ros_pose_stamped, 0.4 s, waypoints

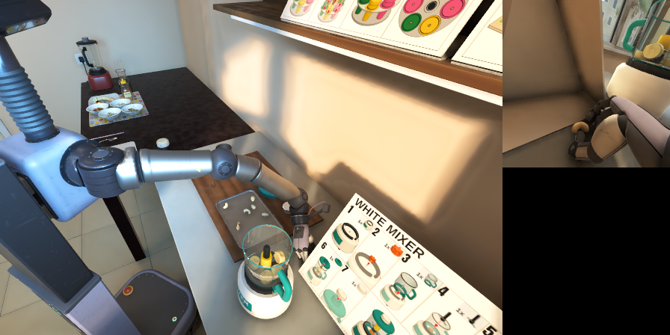R 290 -655 0, -10 -56 -82, -100 4 9, 14, tips 15 21 90, 14 59 92, 5 36 63, -8 34 56. Base. Camera -191 -677 726, 70 35 -62, 44 -90 -1
pose: {position: {x: 0.2903, y: -0.6552, z: -0.0005}, orientation: {x: 0.671, y: -0.679, z: 0.172, w: 0.242}}
gripper: {position: 0.0137}
thumb: {thumb_x: 0.0150, thumb_y: 0.0212, thumb_z: 0.0897}
index: {index_x: 0.0140, index_y: 0.0586, index_z: 0.0919}
middle: {middle_x: 0.0053, middle_y: 0.0364, middle_z: 0.0627}
ring: {ring_x: -0.0084, ring_y: 0.0337, ring_z: 0.0557}
base: {forward: 0.0000, left: 0.0000, turn_left: 0.000}

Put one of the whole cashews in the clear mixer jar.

pose: {position: {x: 0.2913, y: -0.6554, z: -0.0020}, orientation: {x: 0.673, y: -0.677, z: 0.172, w: 0.243}}
gripper: {position: 0.0106}
thumb: {thumb_x: 0.0140, thumb_y: 0.0211, thumb_z: 0.0911}
index: {index_x: 0.0150, index_y: 0.0529, index_z: 0.0920}
middle: {middle_x: 0.0053, middle_y: 0.0364, middle_z: 0.0628}
ring: {ring_x: -0.0084, ring_y: 0.0337, ring_z: 0.0558}
base: {forward: 0.0000, left: 0.0001, turn_left: 0.000}
